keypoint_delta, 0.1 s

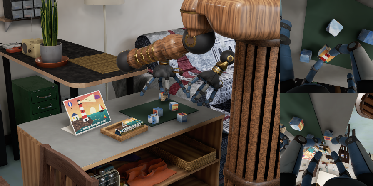R 293 742 2045, -62 77 -18, -4 -26 -96, 51, tips 0 -35 179, 35 0 179, 0 35 179, -35 0 179. L 139 776 2234, 0 100 1, 23 1 -97, 33, tips 0 25 163, 131 0 169, 0 -27 163, -131 0 169. Base. Camera 857, 0 33 95, 100 0 0

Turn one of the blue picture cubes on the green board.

R498500500t500500500i500500500m500500500r500500500 L472479457486499512516500485t500494496i492500505m500509495r508500505 B500500500
